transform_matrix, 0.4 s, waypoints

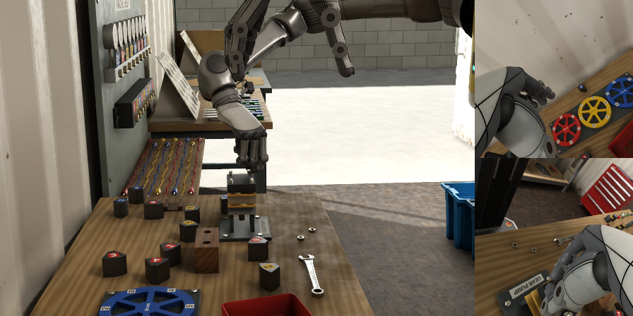R 528 -255 976, 0 -1 -100, -53 85 -1, 0, tips 18 40 122, 19 63 123, 7 49 68, -11 47 61. L 498 341 1266, 0 0 -100, -100 0 0, 104, tips 9 10 133, 25 -112 135, 6 -113 135, -11 -113 131. Base. Camera 570 1071 1349, -1 -97 -25, -100 2 -2
right matrix: -0.847 -0.531 0.000 0.528 -0.531 0.847 -0.009 -0.255 0.005 -0.007 -1.000 0.976; gripper: 0.000; thumb: 0.018 0.040 0.122; index: 0.019 0.063 0.123; middle: 0.007 0.049 0.068; ring: -0.011 0.047 0.061
left matrix: 0.001 -1.000 -0.002 0.498 -1.000 -0.001 0.000 0.341 0.000 0.002 -1.000 1.266; gripper: 0.104; thumb: 0.009 0.010 0.133; index: 0.025 -0.112 0.135; middle: 0.006 -0.113 0.135; ring: -0.011 -0.113 0.131
base: 0.000 0.000 0.000

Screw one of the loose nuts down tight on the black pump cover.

right matrix: -0.937 0.349 0.001 0.529 0.349 0.937 -0.004 -0.255 -0.003 -0.003 -1.000 0.974; thumb: 0.018 0.051 0.119; index: 0.020 0.055 0.120
left matrix: 0.002 -1.000 -0.002 0.499 -1.000 -0.002 0.001 0.342 -0.001 0.002 -1.000 1.266
